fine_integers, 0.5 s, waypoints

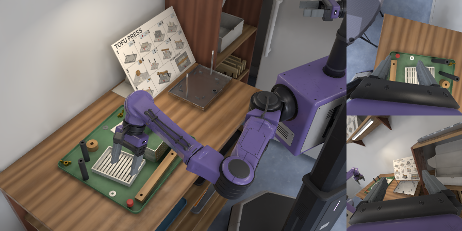R 404 -208 378, 60 80 -7, 78 -60 -18, 94. L 166 693 182, -19 39 -90, 89 45 0, 67. Base. Camera -496 880 1055, 63 -34 -70, -47 -88 0
40366,-20819,37838,-17546,-6941,-14966,9400,16599,69331,18182,-14367,-23339,-3339,6750,0,0,0

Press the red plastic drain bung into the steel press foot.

40382,-20813,37837,-17547,-6942,-14969,9400,13143,70556,7307,-13294,-24105,-2910,3996,3,1,-5
